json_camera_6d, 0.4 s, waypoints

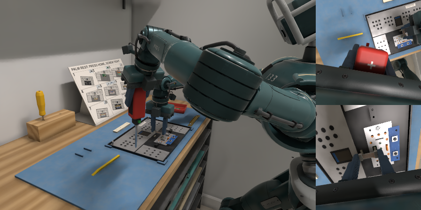R 3 108 943, -5 94 33, 90 19 -40, 40. L -69 -13 685, -29 73 63, 82 -15 55, 42. Base. Camera 458, 5 -94 -33
{"right": {"position": [0.003, 0.108, 0.943], "rotation": [0.436, -0.276, 0.856, 0.898, 0.186, -0.397], "gripper": 0.040}, "left": {"position": [-0.069, -0.013, 0.685], "rotation": [-0.497, -0.671, 0.550, 0.819, -0.153, 0.553], "gripper": 0.042}, "base": [0.000, 0.000, 0.000]}

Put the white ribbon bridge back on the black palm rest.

{"right": {"position": [0.003, 0.124, 0.950], "rotation": [0.436, -0.275, 0.857, 0.899, 0.187, -0.397], "gripper": 0.030}, "left": {"position": [-0.069, -0.014, 0.684], "rotation": [-0.497, -0.671, 0.550, 0.819, -0.153, 0.553], "gripper": 0.032}, "base": [0.000, 0.000, 0.000]}
